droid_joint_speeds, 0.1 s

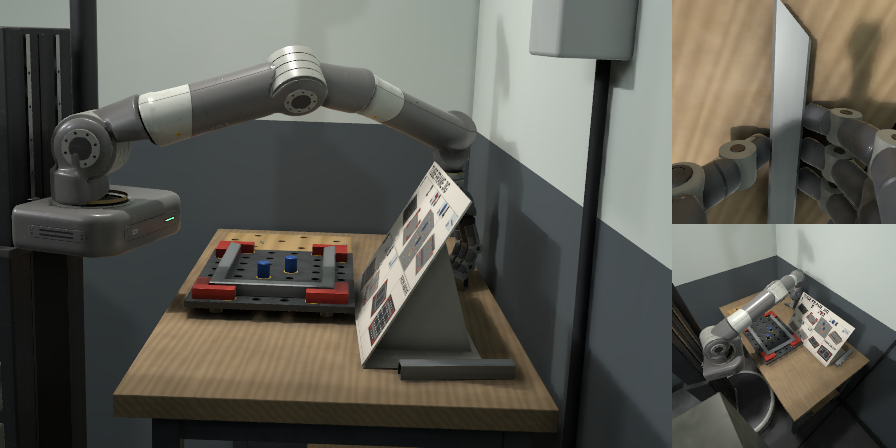R joints -15 67 47 60 -69 83 -5, 637 423 11, 0 0 -100, 78 62 0, 19, tips 0 -21 175, 30 21 178, 0 21 178, -30 21 177. Torso joints 719. Base. Camera 1007 -1409 483, -31 93 -21, 95 33 4

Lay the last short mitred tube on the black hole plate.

[0.00, -0.12, 0.00, 0.00, 0.04, 0.12, -0.08, 0.97, 0.000, 0.027, -0.010, 0.000, -0.018, -0.005, 0.000, -0.017, -0.005, 0.000, -0.022, -0.006, 0.000, 0.000, 0.000, 0.00]
